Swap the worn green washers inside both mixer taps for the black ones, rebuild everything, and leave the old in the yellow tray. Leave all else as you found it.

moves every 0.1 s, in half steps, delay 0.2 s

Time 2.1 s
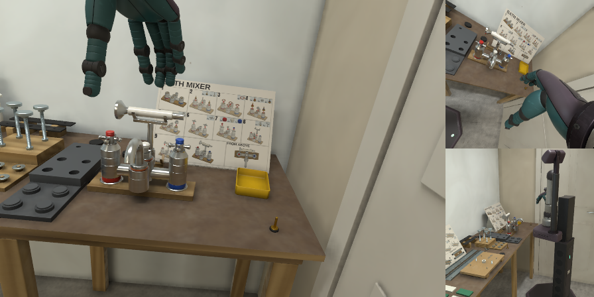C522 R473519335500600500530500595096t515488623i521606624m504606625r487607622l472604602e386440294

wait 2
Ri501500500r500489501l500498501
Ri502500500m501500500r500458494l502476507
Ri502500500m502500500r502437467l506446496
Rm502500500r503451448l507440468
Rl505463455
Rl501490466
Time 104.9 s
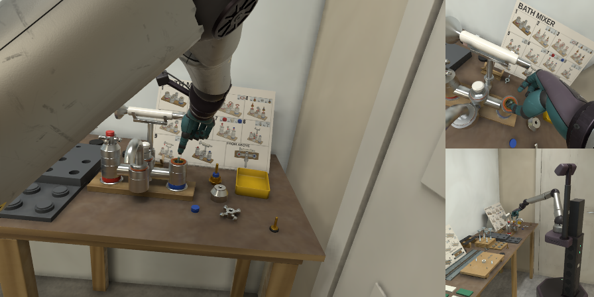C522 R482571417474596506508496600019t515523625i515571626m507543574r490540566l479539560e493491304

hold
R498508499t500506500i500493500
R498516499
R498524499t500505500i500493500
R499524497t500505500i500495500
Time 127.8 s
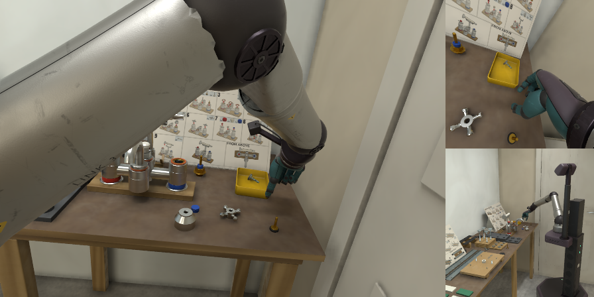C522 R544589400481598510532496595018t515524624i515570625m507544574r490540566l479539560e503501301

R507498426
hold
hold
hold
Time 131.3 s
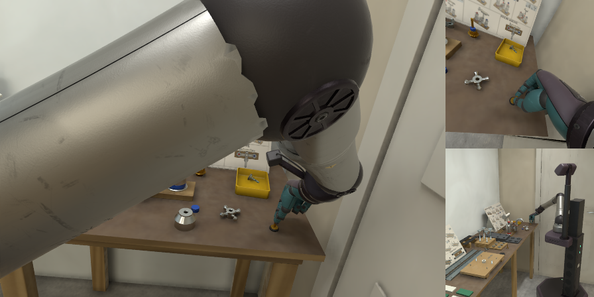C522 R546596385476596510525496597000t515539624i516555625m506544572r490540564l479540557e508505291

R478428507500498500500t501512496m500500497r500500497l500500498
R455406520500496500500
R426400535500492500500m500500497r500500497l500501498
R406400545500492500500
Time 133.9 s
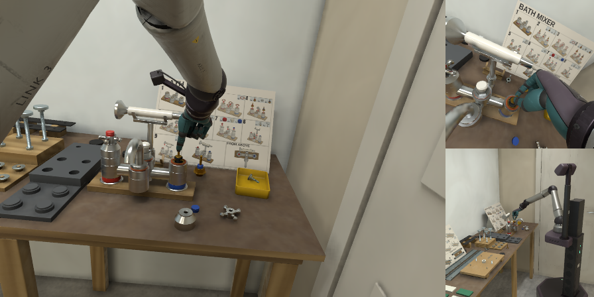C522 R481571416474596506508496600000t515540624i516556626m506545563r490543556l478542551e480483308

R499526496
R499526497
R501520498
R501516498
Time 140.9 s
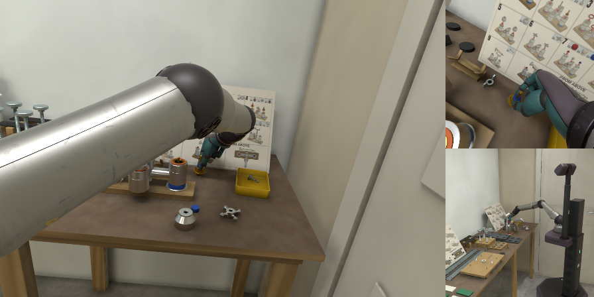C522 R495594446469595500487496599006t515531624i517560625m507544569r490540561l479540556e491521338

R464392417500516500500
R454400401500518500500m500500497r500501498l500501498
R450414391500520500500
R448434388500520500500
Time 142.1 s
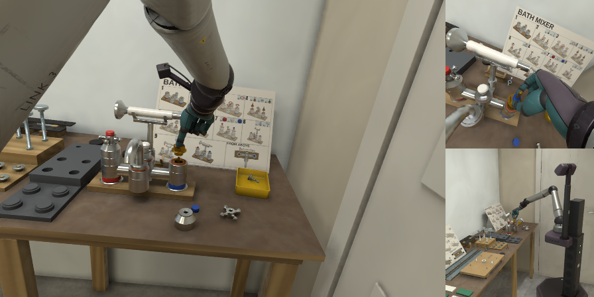C522 R481567417469595505506496600006t516531624i516560625m507545563r490542556l478542551e481483308

hold
hold
R501498498
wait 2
R501500498
R501504498
R501510498
R501514498
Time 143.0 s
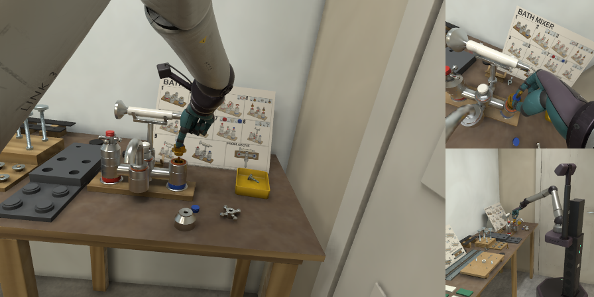C522 R481567417469595505506497600006t516531624i516560625m507545563r490542556l478542551e481483308

R501516498
R501518498
R499518497
R499518497
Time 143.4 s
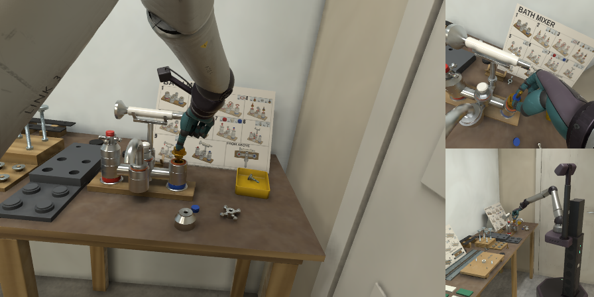C522 R482570417469595505506497600006t516531624i516560625m507545563r490542556l478542551e482484308

R499514497
R499512497
hold
hold
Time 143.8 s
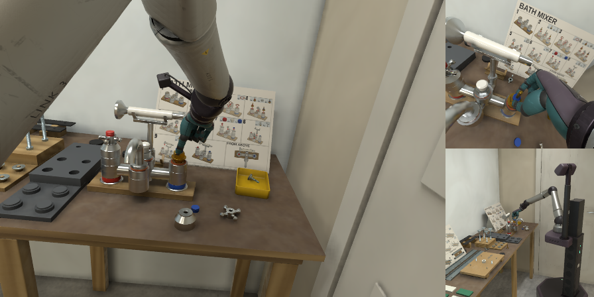C522 R481573417469595505506497600006t516531624i516560625m507545563r490542556l478542551e483485309

hold
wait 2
R501500496500520500500t502516495i502485495r500501499
R502500494500542500500
R501500492501566498500t501515495i501486495
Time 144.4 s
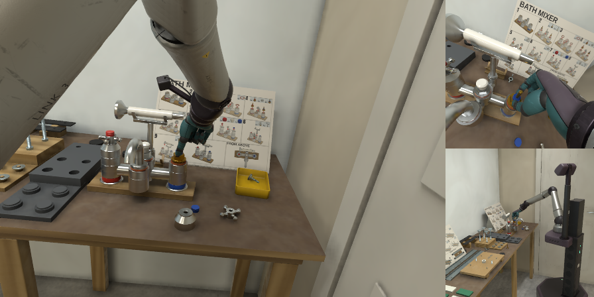C522 R481574417469595505507497600006t516531624i517560625m507545563r490542556l478542551e483485309

R501502492501582498500t502514495e377442518
R501502492501584498500e361448527
R501502492501578498500t501514496i502487496e356460534
R499500491500570500500
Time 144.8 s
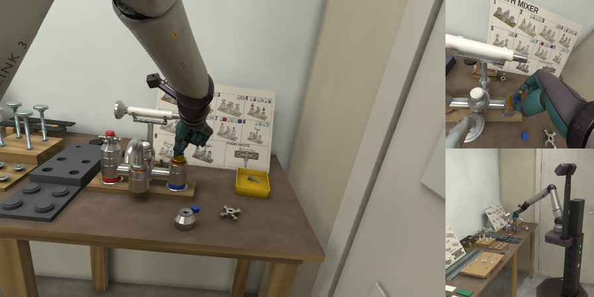C522 R482574416474595516544497590007t517531624i516560625m507545563r490543556l478542551e467477311

R499500491500564500500
R498500493500562500500e353500543
R498502493500562500500
R498500493501562498500e366520542
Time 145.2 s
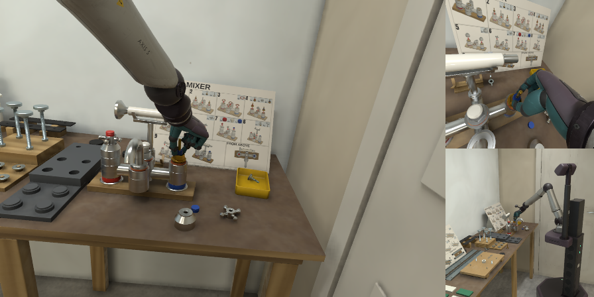C522 R481574416481595525573497569007t517531624i516560625m507545563r490543556l478542551e445474317

R496502492499568497500
R496502492499582497500
R494502494499596497500e354568559
R493500495499606497500e367582563
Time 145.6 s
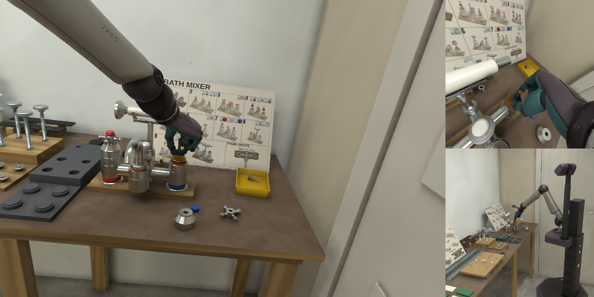C522 R481574416490595530592497539007t517531624i516560625m507545563r490543556l478542551e424477323

R493500495499610497500
R492500497499612497500
R491500497499608497500
R492502499498596499500
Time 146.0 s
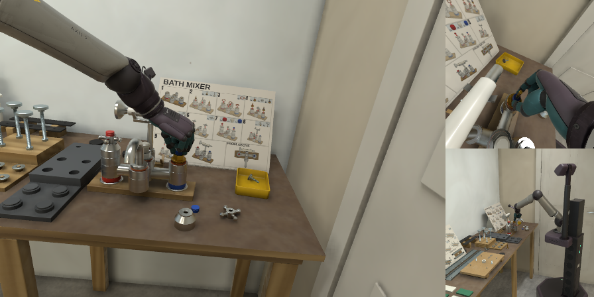C522 R481574415508595530599497483007t516530624i516560625m507545563r490543556l478542551e406490333

R492502497498576499500
hold
hold
R499502497500508500500
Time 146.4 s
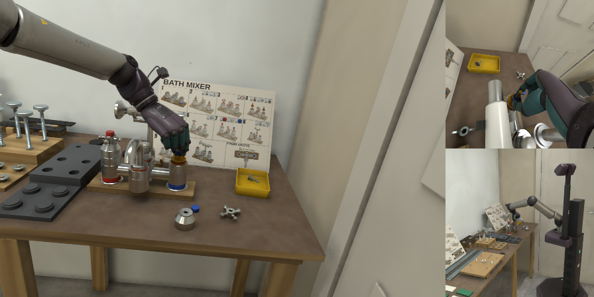C522 R480574415521595523581496442007t516531624i516560625m507545563r490543556l478542551e404501343

Rt500514496
hold
hold
R499502497499496502500t499509498i501492498
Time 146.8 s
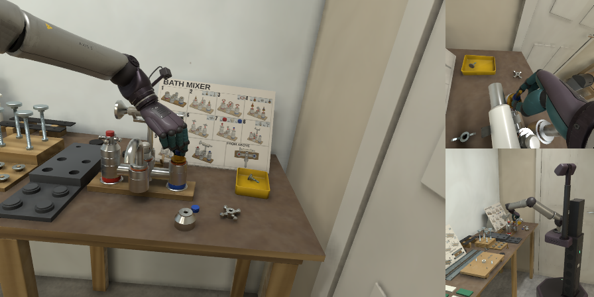C522 R480574415522595523579496439007t516531624i516560625m507545563r490543556l478542551e404503344

R499502497499492502500t500501500i500499500
R499502497499490502500t500498500i500502500
R499502497500488500500t500496500i500503500
R501502498500484500500t500494500i500507500m500500502r500499501l500499501
R503500499500478500500t499494500i500507500r500499502l500499504
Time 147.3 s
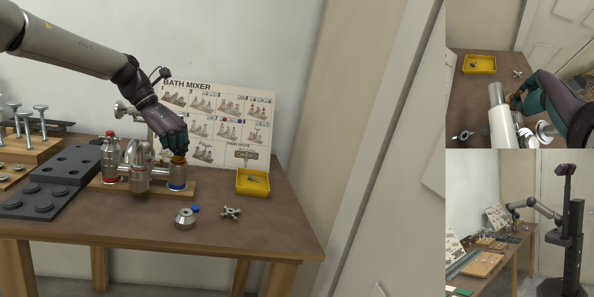C522 R480574415521595523581496442009t517529624i515562626m507545563r490543556l478542551e404501343

R505498498500460500500t499497500i500506499m500499507r500499505l500499503
R506498496500442500500t499501500i500501500m499500506r500499504l501499506
R508496494500416500500m499500506r500499507l501499504
R508498494500394500500m500500502r500499505l501499504
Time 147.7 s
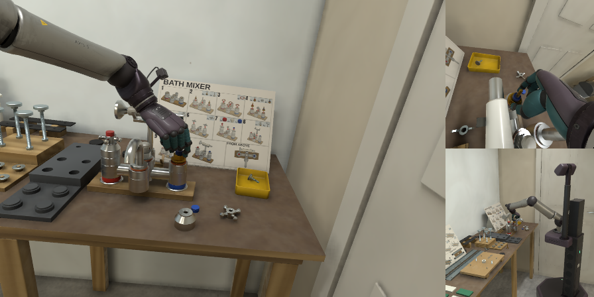C522 R480574416518595526589496454018t516524624i516570625m507544568r490541559l478540554e404497339

R510498495500382500500m500500502r500499504
R510500497500378500500m500500502r500500502
R507498498502392501500m500500502
R506494500503410499500m500500502e638440445
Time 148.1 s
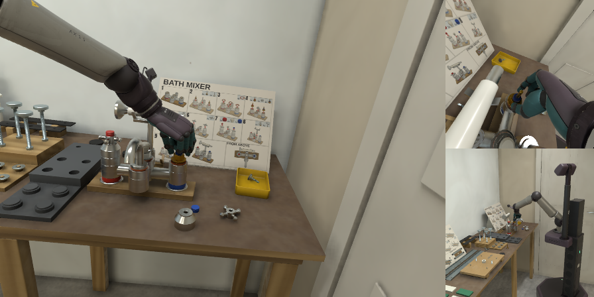C522 R481574415501595530600497506017t516525625i516569626m506544571r490540565l479539559e413483328

R504492501504424499500e632458451
R504492501503432499500e632470456
R506494502502436501500e641480455
R508492503502438501500
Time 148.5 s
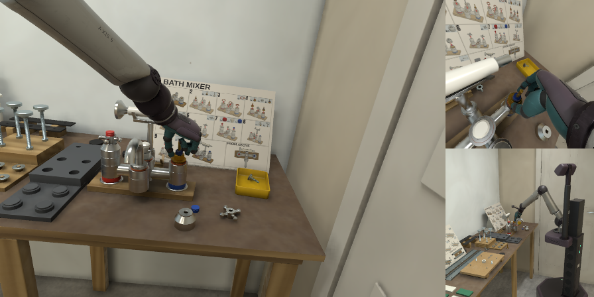C522 R481575416486595527585497553016t516525625i516569626m506544574r490540566l479539559e434475321

R508492503502438501500e646504454
R508492503502440501500t499500500e641514457
R506492502502434501500e639526462
R504494506503420503500t499501500e652546465
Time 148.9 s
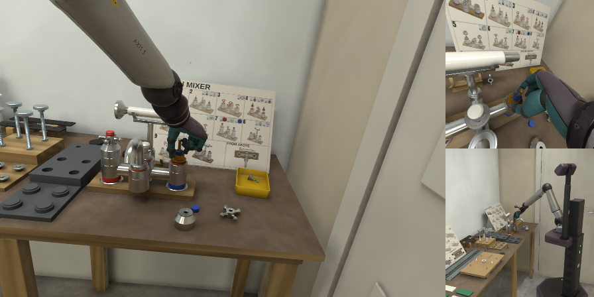C522 R481575416479595521562497578017t516525625i516569626m506544574r490540566l479539559e456475314

R504492508503406503500
R506490508503400503500
R506490506503404503500
R506492502503430503500
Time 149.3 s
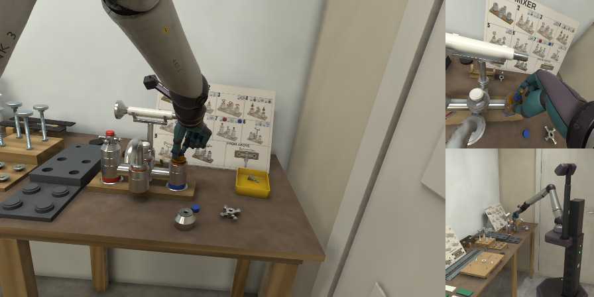C522 R481575416472596509525498597016t515525625i516569626m506544574r490540566l479539559e478482310

R504496499503458503500
hold
Rt500501499
hold
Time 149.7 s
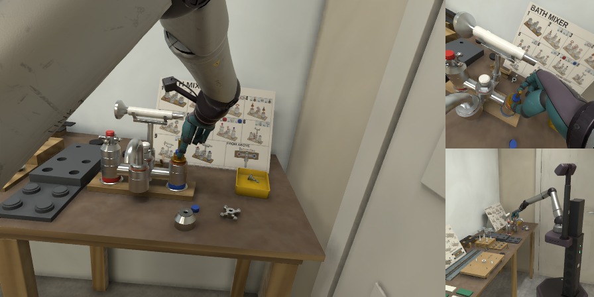C522 R482574417469595500488496599016t515525625i516569626m506544574r490540566l479539559e488490311

hold
Rt500504500i500494499
Rt500503501i500494500
Rt500500501i500494500
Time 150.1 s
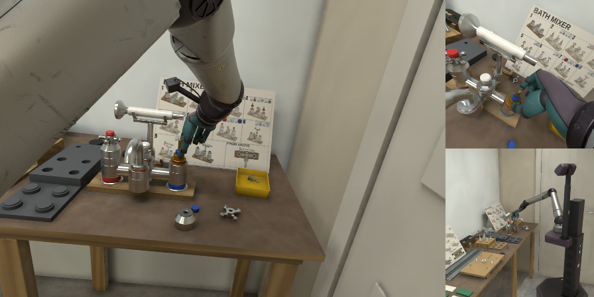C522 R482574417469595500487496599015t515526624i516569626m506544574r490540566l479539559e489491311

Rt500498500i500495500
Ri500494500
Ri500494500
R499498497t500505499i500496499
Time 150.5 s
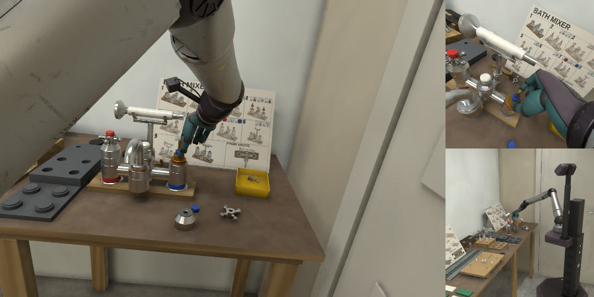C522 R482574417469595500487496599012t515526625i516562626m506544574r490540566l479539559e489491311

Rt501511498i502492497m500500498r500500498l500500499
R499500497500502500500t501512498i502491496m500500497r500500497l500500497
R498500495500520500500t501512498i502488496m500500497
R495500496500542500500t501511497i502487495m500500497r500500497l501500497
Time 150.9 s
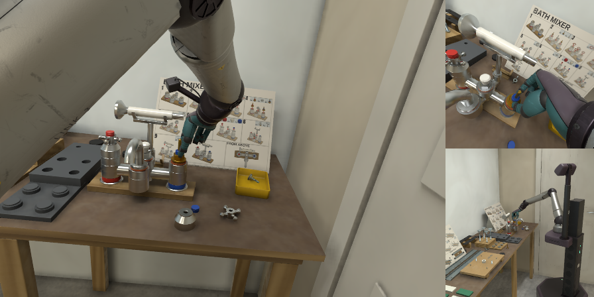C522 R482573417469595500487496599008t515529624i516560626m506544573r490540565l479539559e488491311

R494500494500572500500t501512496i502486495m500500497r500500497
R494502492500594500500t502514496i503484494m500500497r500500497l501501498
R495502490501596498500i502485495m500500497r500500497l500501498
R494500492501586498500
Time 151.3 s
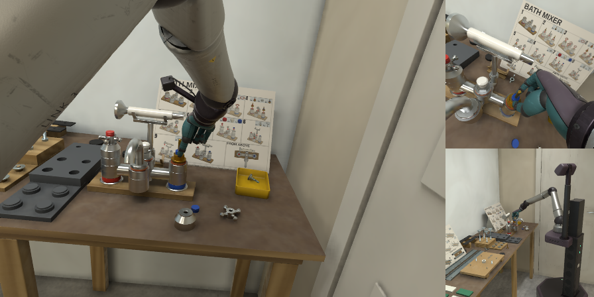C522 R482573417469595506510497599006t514530624i516559625m506544569r490540561l479539555e479483310

R494502494503574499500m500500497r500501497l500500498e362458530
R494502494503568499500e363472534
R494502494503564499500e359484539
R493502495501564498500t504513497m500501498r499501499l500501499e353496543
